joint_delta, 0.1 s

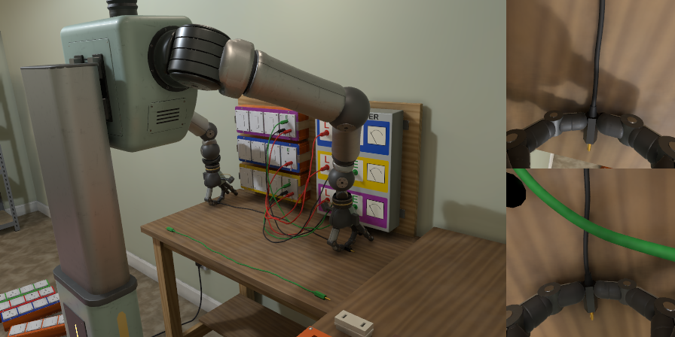R joints 67 29 -108 66 -52 -10 137, 569 -239 3, 7 -1 -100, 98 -17 7, 7, tips 0 -15 128, 23 98 133, 0 10 130, -23 95 136. L joints 69 37 -114 54 -46 3 123, 590 393 3, 8 2 -100, -98 -16 -8, 8, tips 0 15 129, 23 -99 132, 0 -11 130, -23 -98 133. Torso joints 892. Base. Camera -456 -908 626, 67 69 -28, 70 -71 -6

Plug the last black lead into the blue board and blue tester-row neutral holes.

R502502501505497499502493t500503499i500499501m500495498r500504496 L504504502508496497501492t500497499i500500500m500505498r500500500 B500500500
